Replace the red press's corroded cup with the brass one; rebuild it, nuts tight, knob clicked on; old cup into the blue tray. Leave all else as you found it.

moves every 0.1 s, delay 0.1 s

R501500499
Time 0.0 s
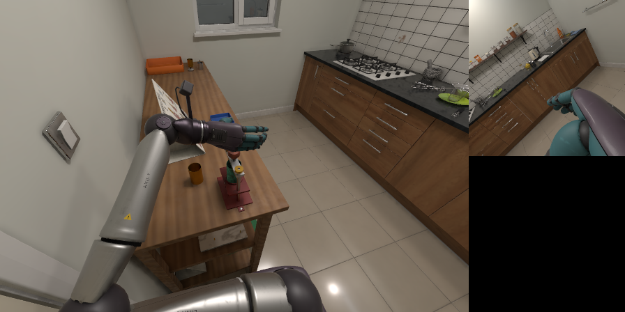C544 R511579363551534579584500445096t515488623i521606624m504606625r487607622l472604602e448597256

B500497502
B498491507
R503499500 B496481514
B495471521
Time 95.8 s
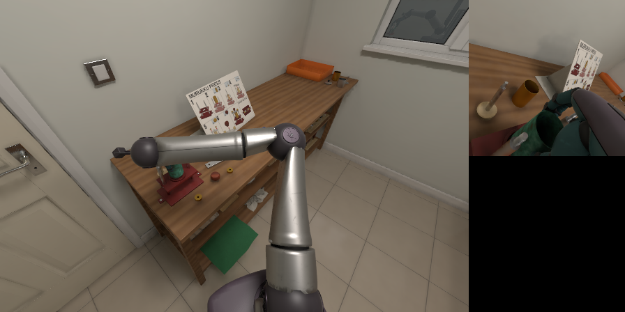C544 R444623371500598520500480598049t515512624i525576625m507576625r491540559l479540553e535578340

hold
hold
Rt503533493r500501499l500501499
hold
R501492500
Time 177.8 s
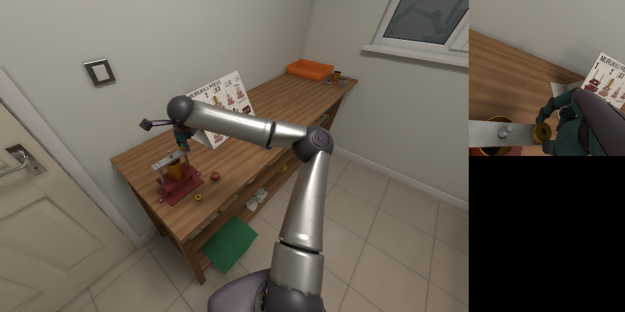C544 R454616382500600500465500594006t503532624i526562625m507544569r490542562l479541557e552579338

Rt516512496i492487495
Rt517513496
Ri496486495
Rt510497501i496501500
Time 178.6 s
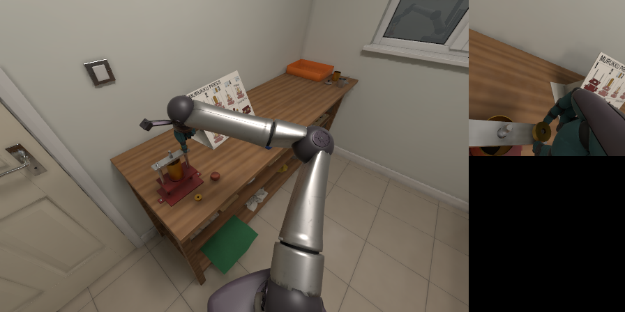C544 R454616382500600500465500594019t516523624i515570625m507544569r490542562l479541557e552579338

Rt485504500i514496500
Rt483508500i515493500
Rt490509500i510492500
Rt500511500i501490499
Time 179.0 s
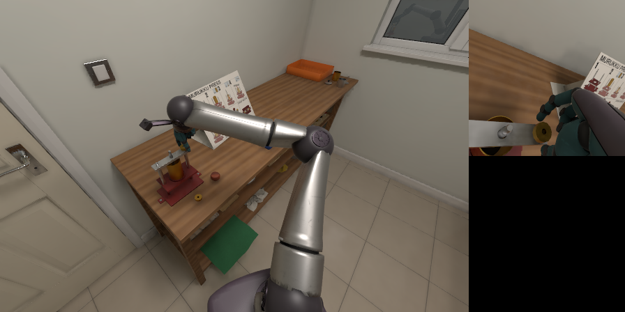C544 R454616382500600500465500594010t498529624i532564625m507544569r490542562l479541557e552579338

Rt509513499i494486497
Rt512514498i492485495
Rt513509499i493489496
Ri493489496
Rt513509498i492489495
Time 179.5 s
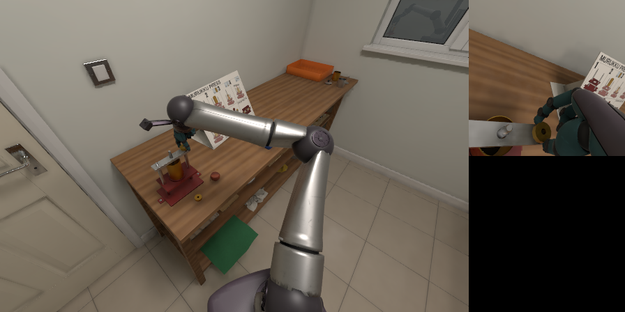C544 R454616382500600500465500594004t502534624i530560625m507544569r490542562l479541557e552579338

Rt514510497i492489495
Rt515510497i492489495
Rt515511496i492488495
Rt516512496i493487495
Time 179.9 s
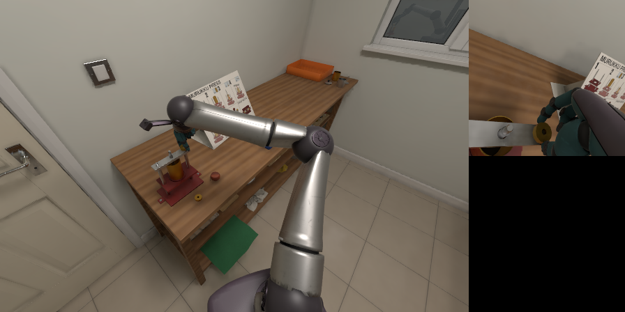C544 R454616382500600500465500594008t504531624i524564625m507544569r490542562l479541557e552579338

Rt516514496i494486495
hold
Rt509496501i496502500
Rt508493501i498506500
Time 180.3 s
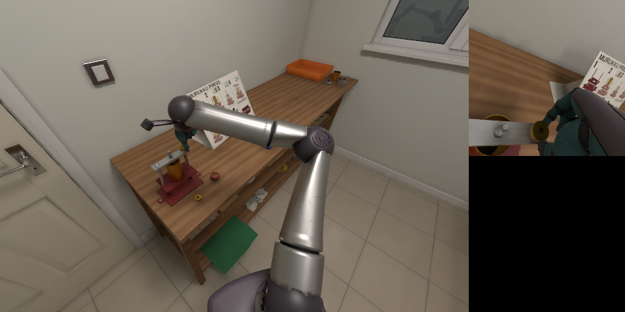C544 R454616382500600500465500594010t510530624i515564625m507544569r490542562l479541557e552579338

Rt506493501i499506500
Rt497497500i505503500
Rt487501500i512499500
Rt483506500i516494500
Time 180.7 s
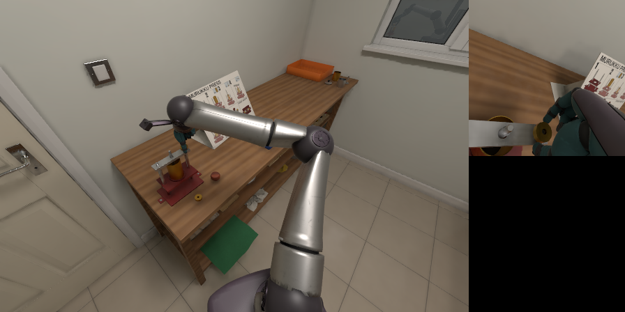C544 R454616382500600500465500594019t510523625i521570625m507544569r490542562l479541557e552579338

Rt486508500i513492500
Rt496510499i505491499
Rt506513499i496488498
Rt512515498i492486496
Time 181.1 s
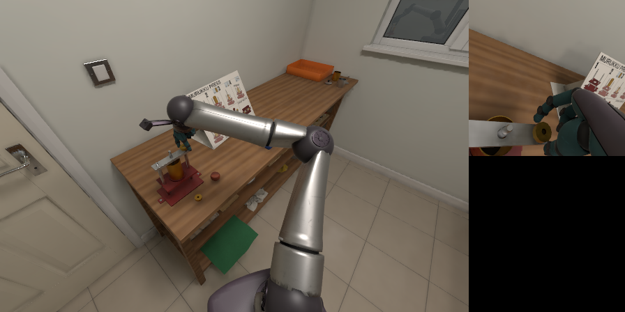C544 R454616382500600500465500594003t500534624i532560625m507544569r490542562l479541557e552579338

Rt513509499
Ri493489496
Rt513509499i493489496
Rt513510498i492489495
Rt515510497i492489495
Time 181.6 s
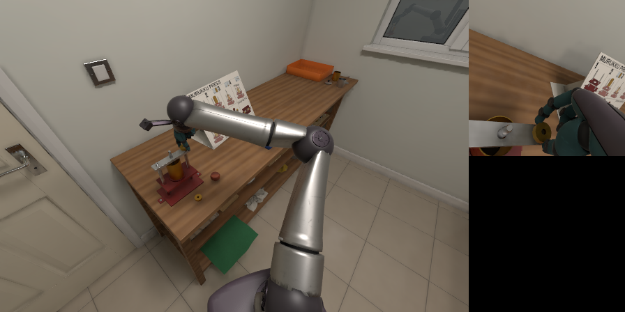C544 R454616382500600500465500594005t503533625i528561625m507544569r490542562l479541557e552579338

Rt515511496i492488495
Rt516512496i493487495
Ri494486495
Rt515514496i496485495
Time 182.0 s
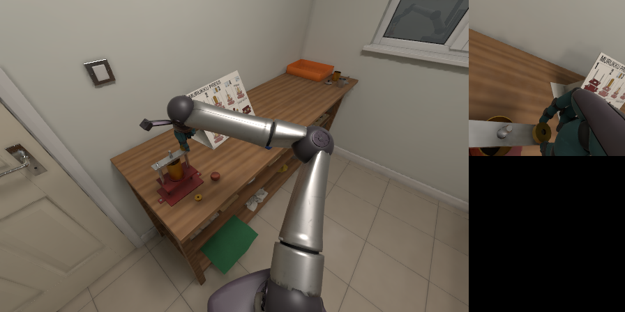C544 R454616382500600500465500594010t508530624i518565625m507544569r490542562l479541557e552579338

Rt509497501i495502500
Rt509495501i497504500
Rt507493500i498506500
Rt500496500i502504500
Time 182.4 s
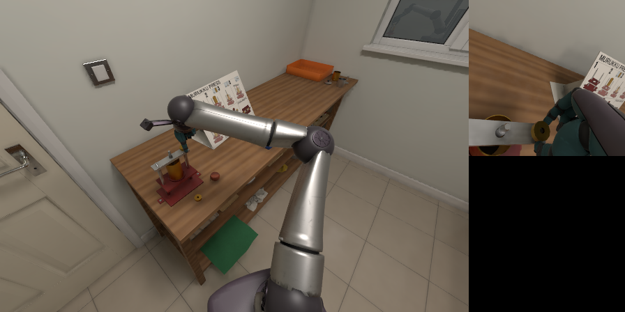C544 R454616382500600500465500594018t516524624i514570625m507544569r490542562l479541557e552579338

Rt491499500i510500500
Rt484504500i515496500
Rt484509500i515492500
Rt491510499i508491499
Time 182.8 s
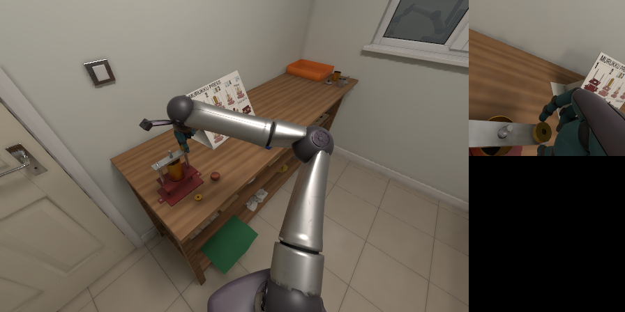C544 R454616382500600500465500594014t501526625i530566626m507544569r490542562l479541557e552579338

Rt502512499i499489498
Rt510514498i493486496
Rt512513498i492486495
Rt513508499i493489496
Rt513508499
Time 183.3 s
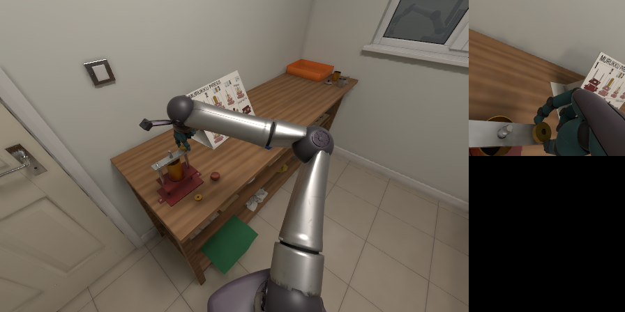C544 R454616382500600500465500594003t501535624i531560625m507544569r490542562l479541557e552579338

Rt513509498i492489495
Rt514510497i492489495
Rt515511497i492489495
Rt515512496i492488495
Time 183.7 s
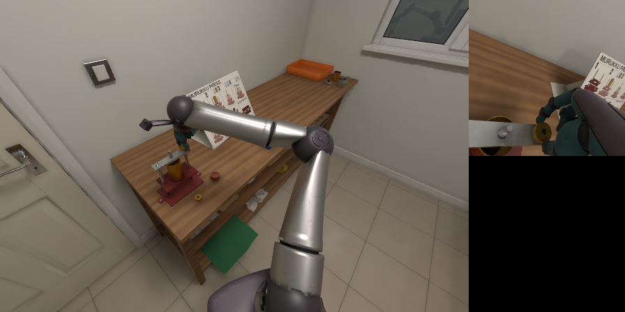C544 R454616382500600500465500594007t503532624i526563625m507544569r490542562l479541557e552579338

Rt516513496i493487495
hold
Rt513514496i498485496
Rt509496500i497503500
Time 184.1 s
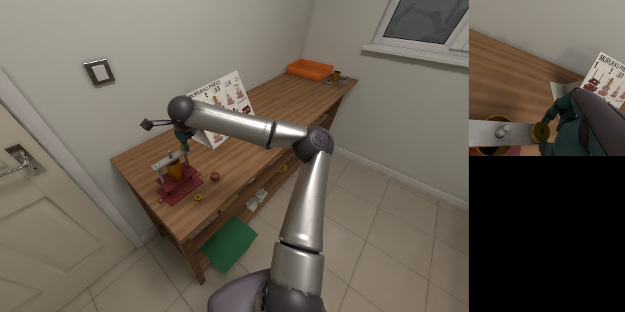C544 R454616382500600500465500594009t509530624i517564625m507544569r490542562l479541557e552579338

Rt507492501i498507501
Rt505493501i500506500
Rt496497500i507503500
Rt487502500i514498500
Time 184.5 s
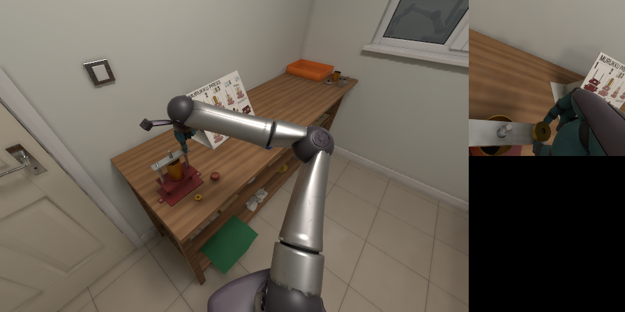C544 R454616382500600500465500594019t514523624i517570625m507544569r490542562l479541557e552579338

Rt483507500i516493500
Rt488509500i511491500
Rt497511500i502490499
Rt507513499i494488497
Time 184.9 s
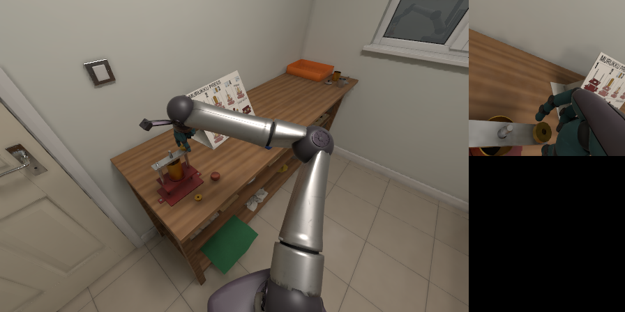C544 R454616382500600500465500594006t498532625i532561625m507544569r490542562l479541557e552579338

Rt512515498i492486495
Rt513509499i493488496
Rt513508499i493489496
Rt513509498
